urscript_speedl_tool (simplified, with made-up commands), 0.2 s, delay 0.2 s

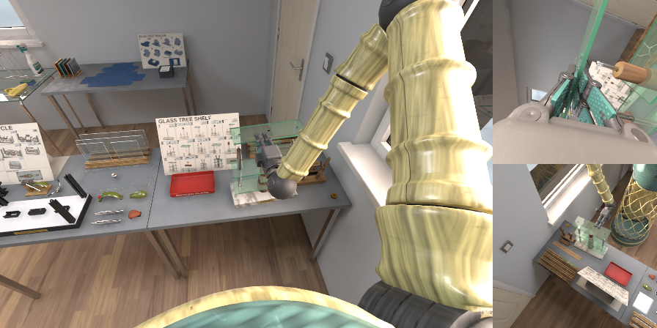R 57 520 657, -21 0 98, 0 100 0, 6. Base. Head -23 45. Camera 893, 0 71 71, 100 0 0

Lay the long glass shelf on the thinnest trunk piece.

speedl(in_tool([0.001, 0.011, -0.001, 0.00, 0.00, 0.00]), a=5)
rq_move(255)
set_base([0.000, 0.000, 0.00])
set_head([0.00, 0.00])
